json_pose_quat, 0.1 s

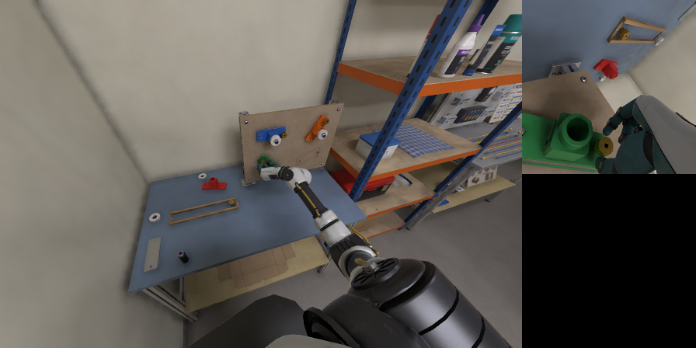R 631 -388 1011, 98 -22 0, 19 87 -46, 17, tips 12 24 125, 19 67 126, 6 44 74, -9 41 66, -21 40 59. Base. Head -30 42. Camera 65 -47 1544, 64 -37 -67, -50 -87 0
{"arm": {"position": [0.631, -0.388, 1.011], "rotation": [0.665, -0.091, 0.701, -0.240], "gripper": 0.017, "thumb": [0.012, 0.024, 0.125], "index": [0.019, 0.067, 0.126], "middle": [0.006, 0.044, 0.074], "ring": [-0.009, 0.041, 0.066], "little": [-0.021, 0.040, 0.059]}, "base": [0.000, 0.000, 0.000], "head": [-0.521, 0.732]}

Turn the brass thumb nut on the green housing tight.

{"arm": {"position": [0.631, -0.387, 1.012], "rotation": [0.666, -0.091, 0.701, -0.240], "gripper": 0.006, "thumb": [-0.002, 0.032, 0.124], "index": [0.033, 0.059, 0.125], "middle": [0.006, 0.043, 0.074], "ring": [-0.009, 0.041, 0.065]}, "base": [0.000, 0.000, -0.001]}
